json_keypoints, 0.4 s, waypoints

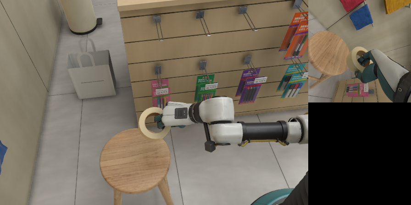R 517 -355 554, 23 -40 -89, 97 4 23, 16, tips 15 32 123, 24 64 125, 6 63 125, -10 43 56, -22 41 51. Camera 517 177 1324, 5 -63 -77, -100 -1 -5
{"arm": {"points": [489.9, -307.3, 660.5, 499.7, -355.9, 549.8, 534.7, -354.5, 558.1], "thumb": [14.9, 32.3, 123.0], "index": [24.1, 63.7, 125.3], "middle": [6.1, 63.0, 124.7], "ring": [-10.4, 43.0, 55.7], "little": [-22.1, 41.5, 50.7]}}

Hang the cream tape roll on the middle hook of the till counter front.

{"arm": {"points": [415.4, -320.0, 669.6, 442.4, -407.0, 590.7, 460.6, -408.4, 601.4], "thumb": [19.2, 61.1, 110.8], "index": [21.3, 46.3, 118.9], "middle": [5.4, 49.3, 118.6], "ring": [-10.6, 43.2, 55.6], "little": [-21.4, 41.6, 51.4]}}
